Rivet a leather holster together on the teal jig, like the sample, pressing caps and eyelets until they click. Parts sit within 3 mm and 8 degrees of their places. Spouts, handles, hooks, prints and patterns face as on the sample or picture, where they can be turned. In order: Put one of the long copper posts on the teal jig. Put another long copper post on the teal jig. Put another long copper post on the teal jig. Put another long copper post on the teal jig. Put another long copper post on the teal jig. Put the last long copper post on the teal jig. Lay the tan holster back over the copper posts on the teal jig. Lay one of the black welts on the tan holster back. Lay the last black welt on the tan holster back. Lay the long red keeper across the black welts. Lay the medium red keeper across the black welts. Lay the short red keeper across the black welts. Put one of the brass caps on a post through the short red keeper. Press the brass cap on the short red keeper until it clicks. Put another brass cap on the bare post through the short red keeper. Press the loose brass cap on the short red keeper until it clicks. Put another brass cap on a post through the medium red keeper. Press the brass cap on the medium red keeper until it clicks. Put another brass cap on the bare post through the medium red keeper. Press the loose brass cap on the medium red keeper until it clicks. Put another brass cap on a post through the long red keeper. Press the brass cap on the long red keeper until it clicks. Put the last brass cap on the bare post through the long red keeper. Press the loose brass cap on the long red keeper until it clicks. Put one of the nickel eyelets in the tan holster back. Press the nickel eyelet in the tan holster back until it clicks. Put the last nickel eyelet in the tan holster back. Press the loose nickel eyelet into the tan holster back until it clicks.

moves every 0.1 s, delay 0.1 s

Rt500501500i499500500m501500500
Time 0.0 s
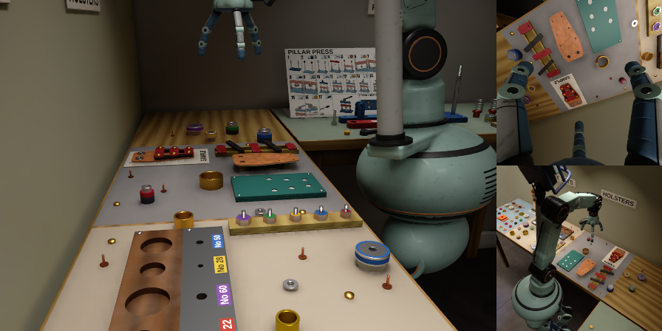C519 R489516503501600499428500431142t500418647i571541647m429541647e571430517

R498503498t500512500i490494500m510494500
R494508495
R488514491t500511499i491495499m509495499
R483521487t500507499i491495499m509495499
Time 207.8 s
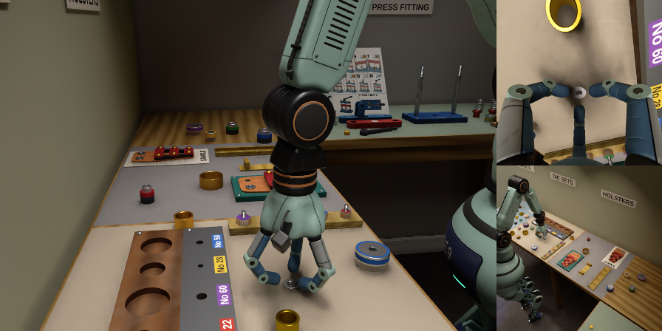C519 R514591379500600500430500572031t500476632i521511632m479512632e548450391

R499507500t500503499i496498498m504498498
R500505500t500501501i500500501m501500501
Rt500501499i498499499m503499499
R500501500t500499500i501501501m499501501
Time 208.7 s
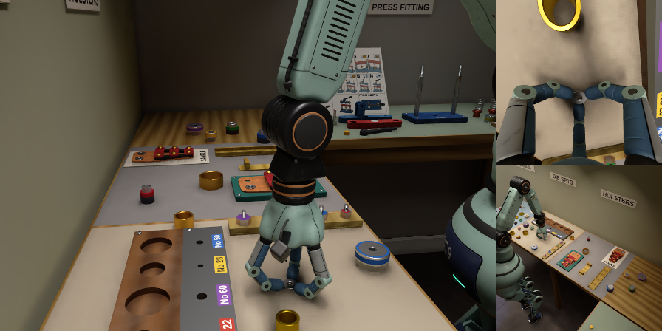C519 R514594379500600500430500572020t500482632i515509632m484509632e546451391

Rt500502498i496498497m504497497
Rt500505496i493496494m508495494
Ri492495494
Ri493496496
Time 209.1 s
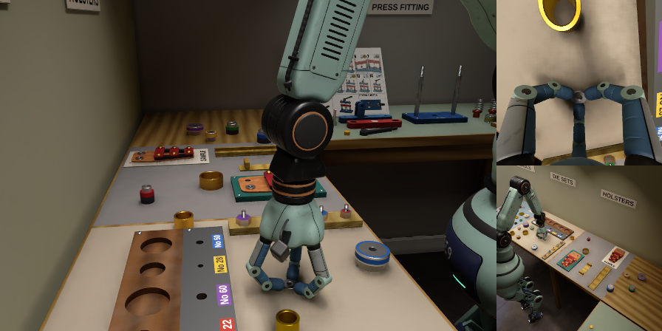C519 R514594379500600500430500572017t500482631i514508631m486508631e546451391

Rt500502500i497498499m503498499
Rt500501500i499499499m501498499
Ri499499499
hold
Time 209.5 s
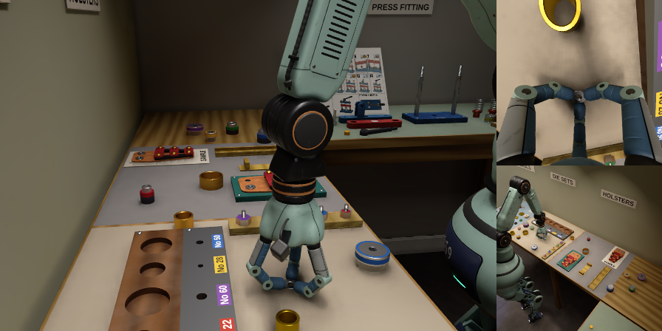C519 R514594379500600500430500571017t500483631i514508631m486509631e546451391

R500500500
R500497500
R500492501
R500482503
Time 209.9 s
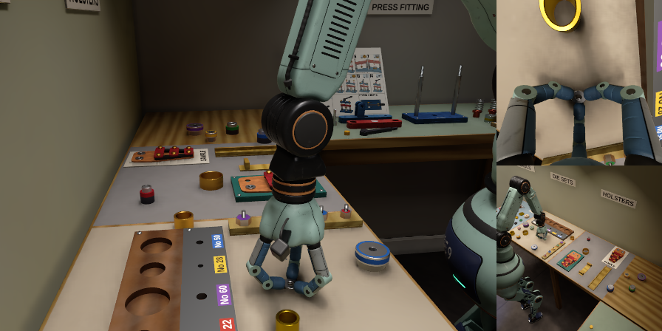C519 R514593379500600500430500571017t500482631i514508631m486508631e547450391

R499474507
R497471519
R495472533501501500500
R493482543
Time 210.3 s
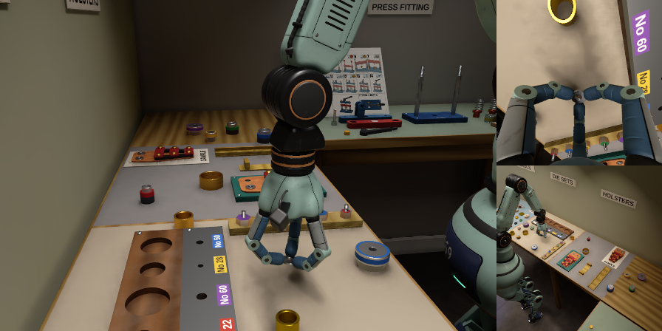C519 R513581385500600500430500572017t500482631i514508631m486508631e556442397

R492491548500502500500
R492497549
R492499550501501500500
R492500550501501500500
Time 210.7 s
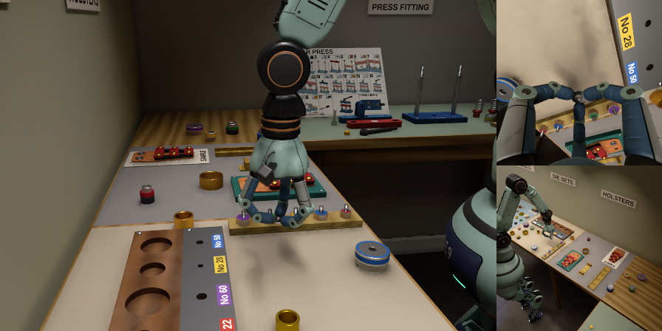C519 R509577406500600499432500573017t500482631i514508631m486508631e557442406

R492500550501501500500
R491500550501502500500
R492500551
R492500550501501500500
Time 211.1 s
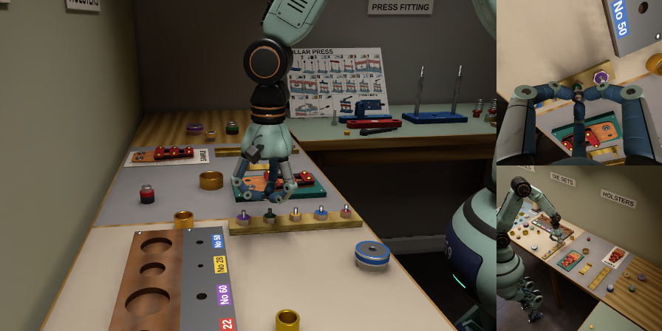C519 R505577429500600499433500575017t500482631i514508631m486508631e554445416

R492499550501501500500
R492500549501502500500m501497499
R492500549
R492501551501501500500
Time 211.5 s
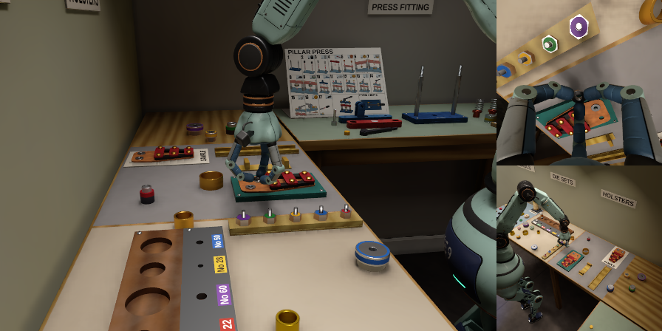C519 R501577451500600500435500576017t500482631i514508631m486508631e552450426

R492503550500501500500
R492509545500501500500
R493515539501501500500
R496518526
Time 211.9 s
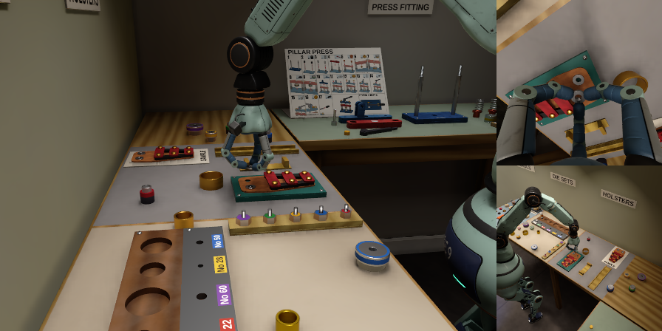C519 R498580472500600499436501577017t500482631i514508631m485508631e548458437

R498519513
R499513504
R500506500
R500502500
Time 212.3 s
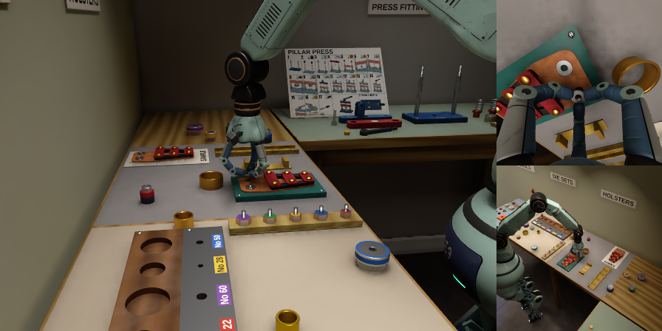C519 R497587477500600500436500577017t500482631i514508631m485508631e546462440

R500502500
hold
hold
hold
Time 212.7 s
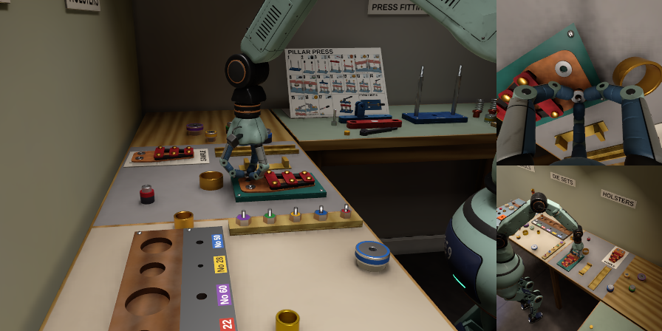C519 R497587477500600500436500577017t500482631i514508631m485508631e546463440

R499502500
R499505500
R499506500
R500504500
R500502500
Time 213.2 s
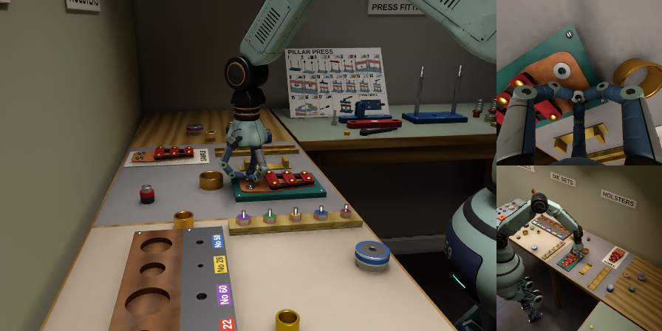C519 R496589477500600500436500577017t500482631i514508631m485508631e545464441

Ri500499500
Rt500501500i500499500m500499500
Rt500499500i501501500m499501500
Rt500497500i503502500m497502500
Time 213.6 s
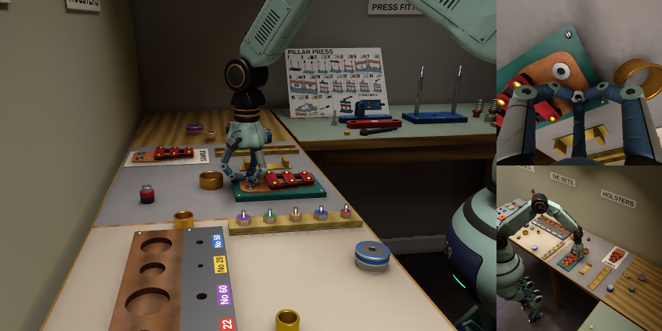C519 R496590477500600500436500577017t500482632i514508631m485508631e545464441

Rt500496500i503502500m497502500
Ri503502500
Ri503502501m498501501
Rt500499501m498501501
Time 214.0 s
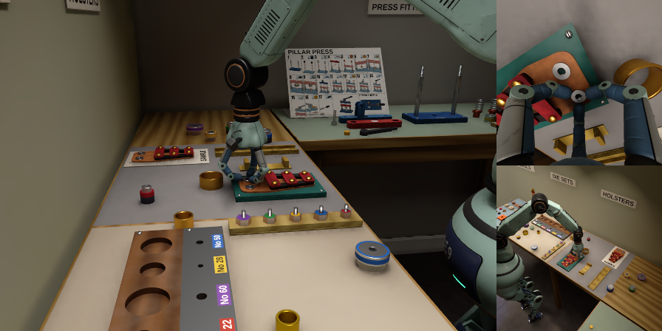C519 R496590477500600500436500577024t500479632i517510631m482510631e545464441

Ri502501501
Rm499501501
hold
Ri501500501
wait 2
R501497500499501501500
